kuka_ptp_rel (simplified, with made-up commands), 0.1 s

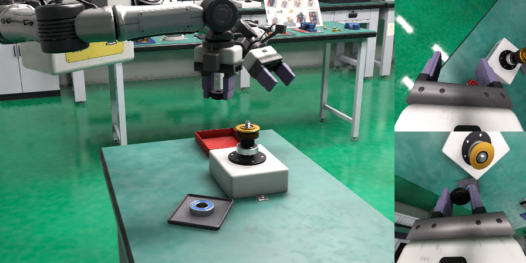R joints 93 16 -89 72 -88 93 -52, 616 -52 224, 1 0 -100, 95 31 1, 36. L joints 62 50 -65 119 -151 76 65, 587 228 194, 79 -1 -61, -1 -100 0, 72. Torso joints 297. Base. Camera 1361 -900 521, -65 68 -33, 73 69 -2

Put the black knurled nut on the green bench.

R: PTP_REL {A1 -0.65, A2 3.82, A3 -0.24, A4 5.84, A5 -0.62, A6 -0.87, A7 5.73}
R: GRIP(26.3)
L: PTP_REL {A1 0.68, A2 -2.60, A3 -0.12, A4 -0.66, A5 -0.16, A6 -0.07, A7 -1.02}
